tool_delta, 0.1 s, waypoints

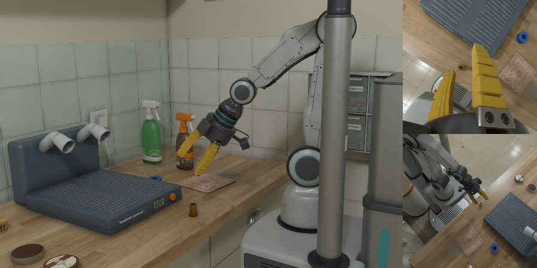R -30 349 1176, -55 82 13, -22 -29 93, 65. Camera 492, -1 22 98, 100 2 0

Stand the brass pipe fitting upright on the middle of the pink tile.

R494497509501500500499
